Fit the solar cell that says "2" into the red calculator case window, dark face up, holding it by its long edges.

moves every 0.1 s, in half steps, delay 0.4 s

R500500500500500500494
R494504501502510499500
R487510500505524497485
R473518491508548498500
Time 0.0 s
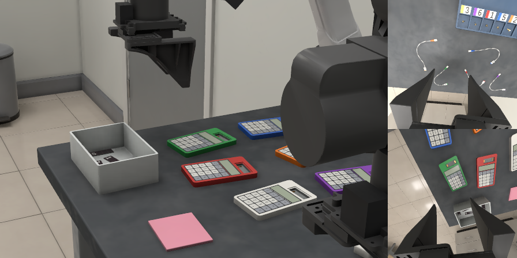C524 R494584487501600498537498407075 L549586353499600502538502408075

R458526478508574498486
R448532469510596498500
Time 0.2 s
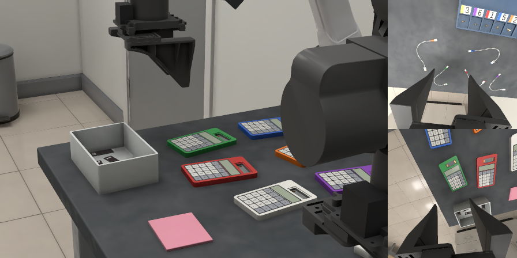C524 R494584487501600498537498407069 L549586353499600502538502408075

R443534465510612498485
R443534459511618499500
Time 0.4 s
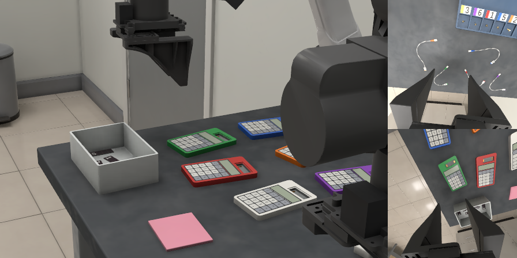C524 R493584487501600498534498406055 L549586353499600502538502408075

R448534447513620498486
R451534444513622498500
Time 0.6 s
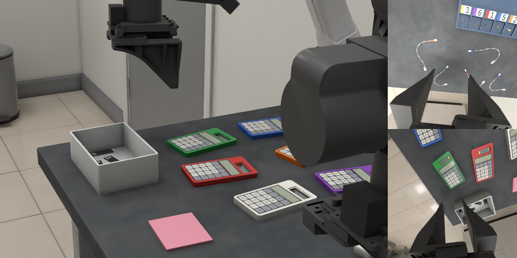C524 R490585485501600498521498402041 L549586353499600502538502408075

R450536442513624498494
R454538449512618497500
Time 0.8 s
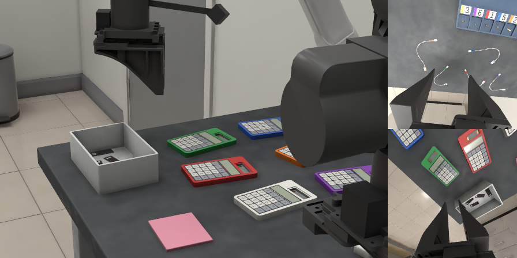C524 R486588482501600499497499400026 L549586353499600502538502408075

R460536453512608497495
R467532463510590498500
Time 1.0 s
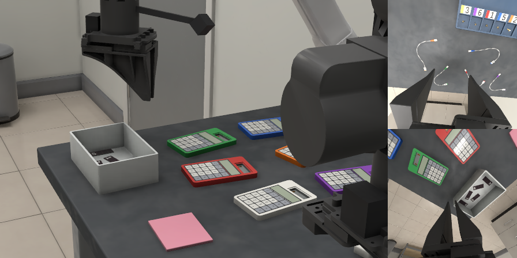C524 R482589478500600500472500404012 L549586353499600502538502408075

R476526474510572498500
R484522485510552498500
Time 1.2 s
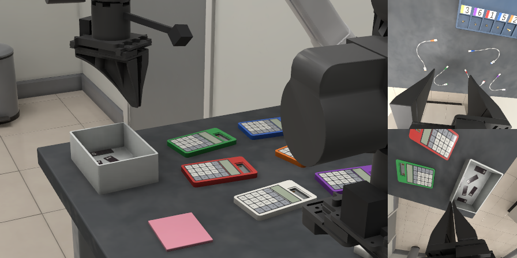C524 R478591474500600501447501415003 L549586353499600502538502408075

hold
hold
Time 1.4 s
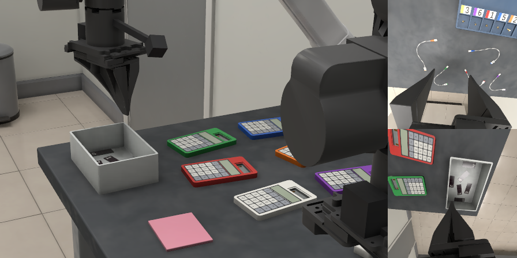C524 R475593470500600501429501430000 L549586353499600502538502408075

hold
hold
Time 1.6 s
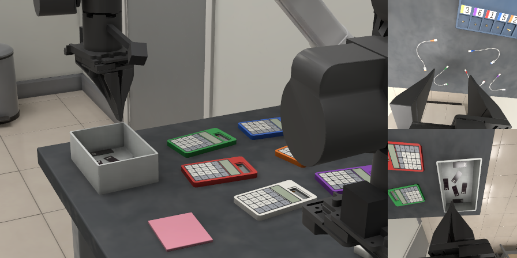C524 R473594468501600502418502442000 L549586353499600502538502408075

R502514499
R507514492504504500500
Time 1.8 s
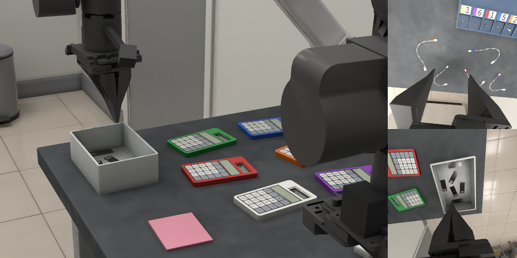C524 R472594467501600502414502449000 L549586353499600502538502408075

R515518484504506500500
R525540479506508499500
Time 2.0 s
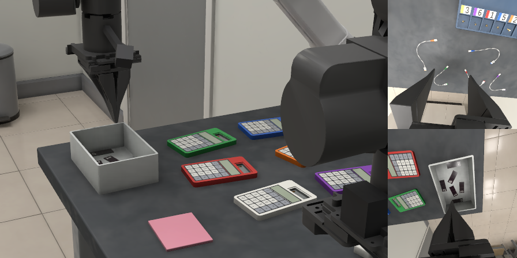C524 R472594467501600503413502451000 L549586353499600502538502408075

R532560478505508497500
R523556483505508502500
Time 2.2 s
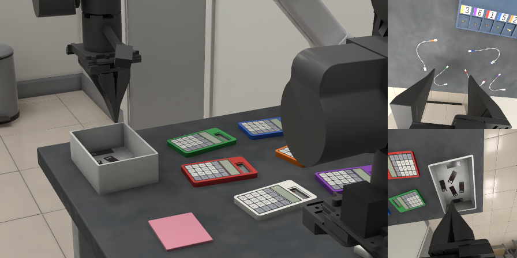C524 R472594467501600503413502451000 L549586353499600502538502408075

R506536488
R488510493498506514500
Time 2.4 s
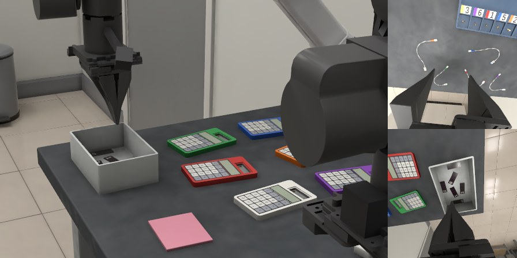C524 R473595467502600503412503452000 L549586353499600502538502408075

hold
hold
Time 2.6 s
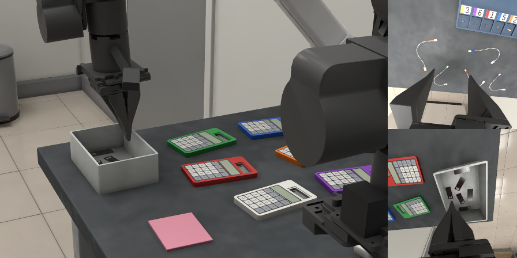C524 R478602465508600506412510453000 L549586353499600502538502408075

hold
hold
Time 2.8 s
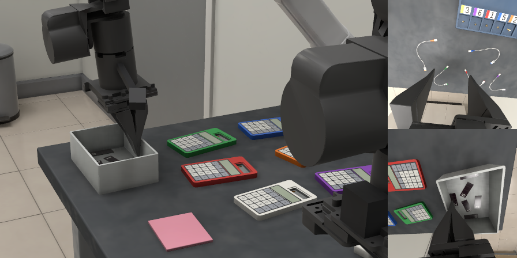C524 R480607465510599507412512454000 L549586353499600502538502408075

hold
hold
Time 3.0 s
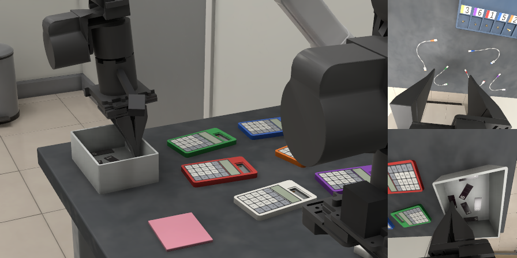C524 R480608465509599507411511455000 L549586353499600502538502408075

hold
R488480503493496512500
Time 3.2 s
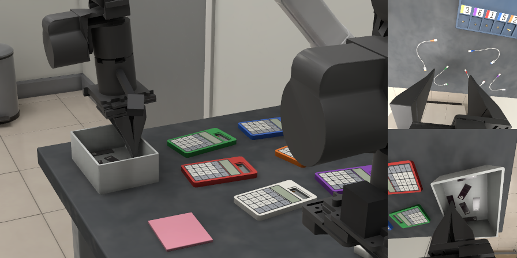C524 R479608465508600506411510455000 L549586353499600502538502408075

R488488508488492512500
R494512510490492507500
R495532504494494501500
R494526483495498498500
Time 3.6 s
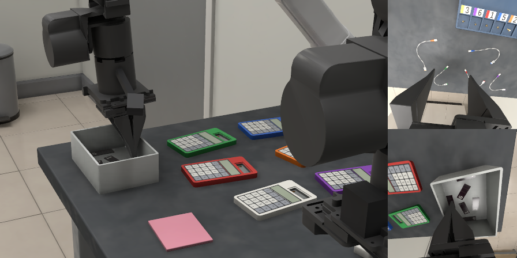C524 R479608464507600506411509455000 L549586353499600502538502408075

R494518465499500498500
R493516448
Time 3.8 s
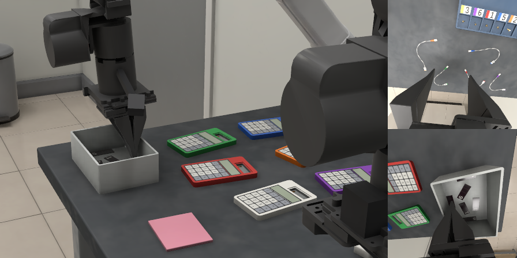C524 R479609465507600505411509455000 L549586353499600502538502408075

R489518439
R496518440
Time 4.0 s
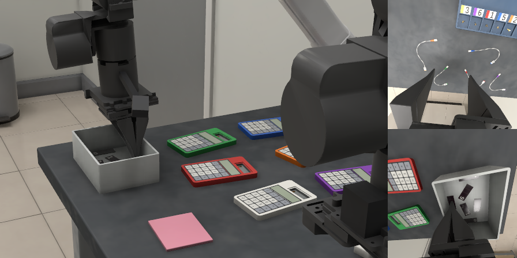C524 R479610466507600504412508453000 L549586353499600502538502408075

R504518452503502492500
R506518471
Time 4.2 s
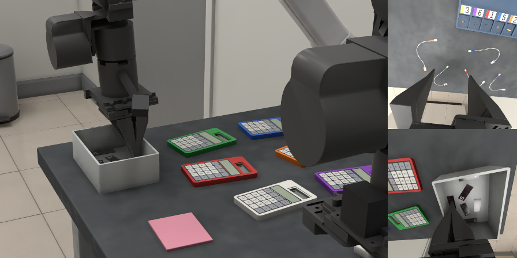C524 R479610465507600504412508452000 L549586353499600502538502408075

hold
hold
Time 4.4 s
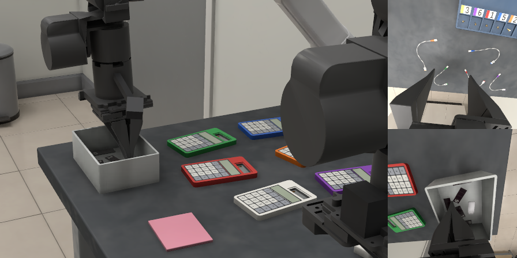C524 R477610461505600503412506452000 L549586353499600502538502408075

R514518498
hold
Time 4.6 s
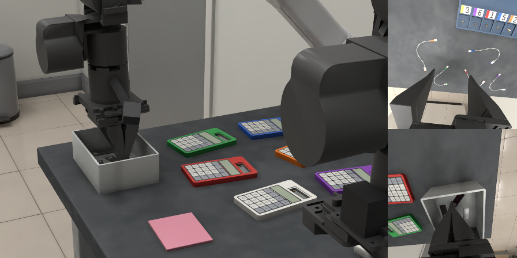C524 R476610456504600502413505451000 L549586353499600502538502408075

hold
R507502506499506498500
